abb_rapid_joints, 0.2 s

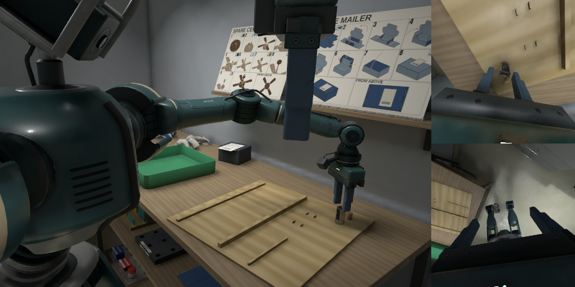R joints 151 20 -121 84 -35 96 -130, 404 -100 424, 0 0 -100, 0 -100 0, 110. L joints 96 48 -115 52 106 -76 23, 563 461 75, 0 0 -100, -37 93 0, 40. Torso joints 358. Base. Camera 398 -421 477, -23 94 -26, 97 24 1
T_ROB_R: MoveAbsJ [150.5,20.2,-120.7,83.7,-35.4,95.5,-129.8], vmax, fine, tool0;
T_ROB_R: g_MoveTo 110.0;
T_ROB_L: MoveAbsJ [95.8,48.3,-114.8,52.1,106.1,-76.4,22.9], vmax, fine, tool0;
T_ROB_L: g_MoveTo 39.8;
Set_torso [357.8];
Set_base [0.0,0.0,0.0];

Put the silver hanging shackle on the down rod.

T_ROB_R: MoveAbsJ [150.5,20.3,-120.7,83.7,-35.4,95.5,-129.8], vmax, fine, tool0;
T_ROB_L: MoveAbsJ [91.9,47.4,-113.9,49.7,106.2,-73.7,21.9], vmax, fine, tool0;
